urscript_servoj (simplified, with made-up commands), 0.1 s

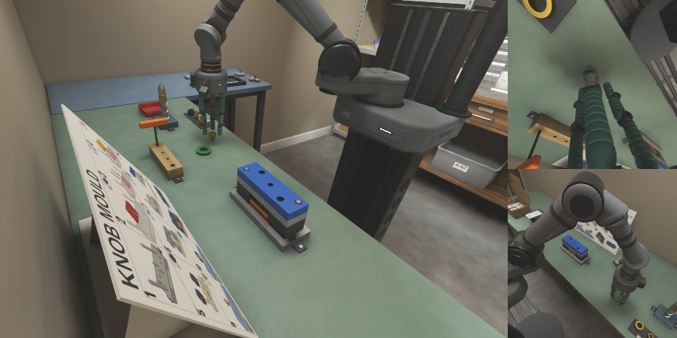R joints 21 30 40 105 -10 40 28, 436 -349 866, -1 1 -100, -100 0 1, 42. Torso joints 761. Base. Camera 833 408 1266, -52 -66 -55, -81 58 7
servoj([0.3742, 0.5294, 0.7058, 1.8372, -0.1818, 0.7044, 0.4853])
rq_move(171)
set_torso([0.761])
set_base([0.000, 0.000, 0.0000])

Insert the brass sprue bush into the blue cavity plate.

servoj([0.3686, 0.5367, 0.7344, 1.8409, -0.1701, 0.6633, 0.4945])
